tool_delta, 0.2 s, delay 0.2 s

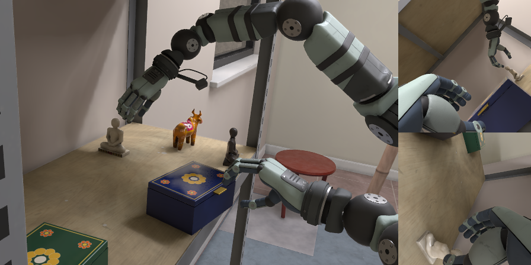R -123 264 866, -40 90 20, -44 0 -90, 38, tips 13 14 104, 18 65 105, 3 64 105, -10 65 102. L 94 291 583, -69 59 41, 52 80 -29, 36, tips 12 -15 105, 18 -63 106, 4 -64 106, -10 -64 102. Camera 365, 3 32 95, 100 -9 0

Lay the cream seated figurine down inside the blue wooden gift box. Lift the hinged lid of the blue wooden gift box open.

R484501505500499499499t500501500i500500500m500500500r500500500 L511497505505502504501t500500500i500500500m500500500r500500500
